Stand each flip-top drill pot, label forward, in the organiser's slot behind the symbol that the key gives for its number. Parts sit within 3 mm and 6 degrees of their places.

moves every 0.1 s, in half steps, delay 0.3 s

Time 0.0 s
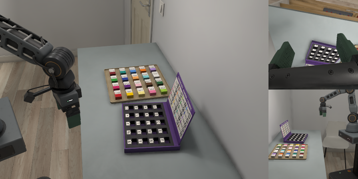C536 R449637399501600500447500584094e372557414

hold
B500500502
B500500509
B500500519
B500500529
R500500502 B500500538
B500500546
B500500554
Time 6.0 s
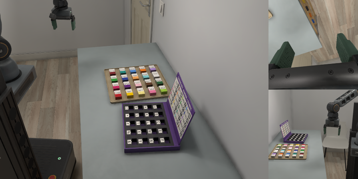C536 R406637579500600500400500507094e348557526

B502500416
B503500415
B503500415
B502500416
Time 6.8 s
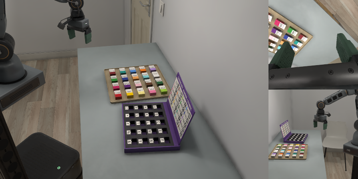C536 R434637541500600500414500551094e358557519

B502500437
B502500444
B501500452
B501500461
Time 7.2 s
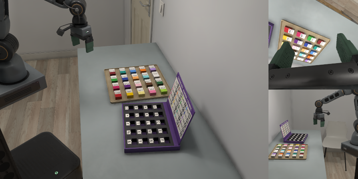C536 R441637519501600500427500569094e362557515

B501500470
R501500502 B501500479
B500500489
R500500502
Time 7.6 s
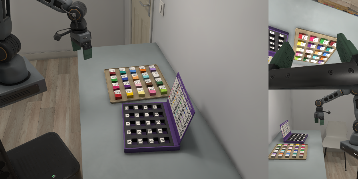C536 R442637504501600500438500579094e364557512

hold
hold
hold
hold
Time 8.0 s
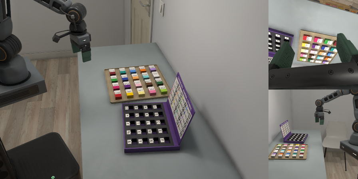C536 R442637500500600500442500581094e364557511

B501500496
B504500485
B509500468
B514499452
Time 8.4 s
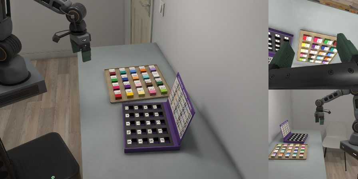C536 R442637501501600500441500581094e364557511

R502500498 B518499440
R500500498 B521499432
B522499428
B522498427
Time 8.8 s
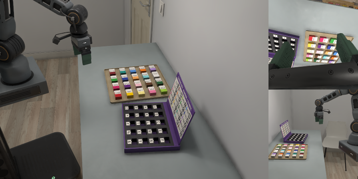C536 R445637493501600500450501587094e367557511

B521499431
B519499440
R500500500 B515499452
B510499465
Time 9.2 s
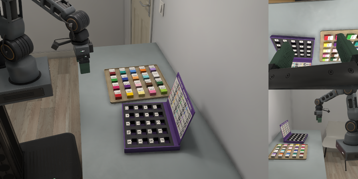C536 R448637475500600500469500595094e376557509

B505500482
hold
R500500502
hold
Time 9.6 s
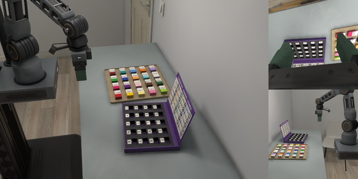C536 R448637464500600500481500598094e382557507

hold
hold
R500500500500500500460
R500500502498498500460
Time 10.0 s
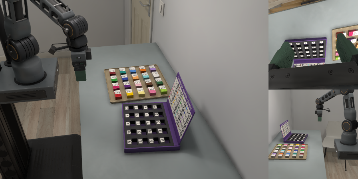C536 R448637464500600500482500598094e382557507

R503502504498496502460
R508506511495488505460
R514512518489480506460
R523520532486472509500
R531526542484468512500
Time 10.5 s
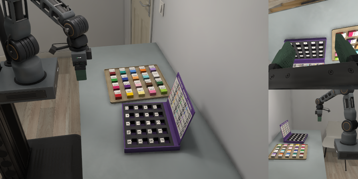C536 R449637464500600499480501598084e382557507

R542532553482466512500
R548536562482466512500
R551540569484464512500
R554542571484464512500
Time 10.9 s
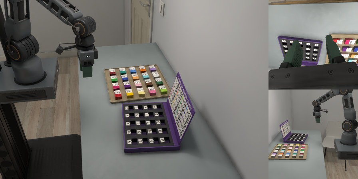C536 R453641470494599489462508592048e386557507

R554542571482466512500
R556540570482466512500
R556540570484466512500
R556540570484466512500
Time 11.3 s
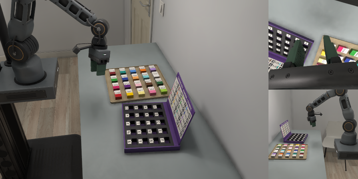C536 R464649484490596474439515578044e396560510

R554540571484466512500
R554542571484466512500
R556542570484466512500
R556540570482464512500
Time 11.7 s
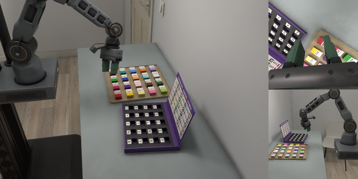C536 R475657499490591460421517558044e410566516

R556540570482464512500
R555540568484466512500
R552538565484466512500
R549534559484466512500
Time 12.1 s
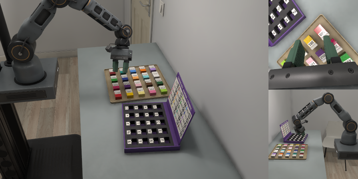C536 R487666514494584446407515534044e422576525

R541530549484466512500
R532528536484466512500
R521526522486468509500
R513524514487474507500
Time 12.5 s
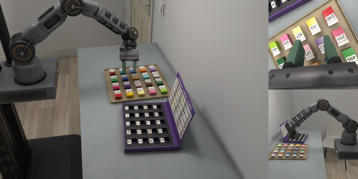C536 R498674528502576436401509509044e431589536

R508518507491484506500
R502510502496492503500
R500504500
hold
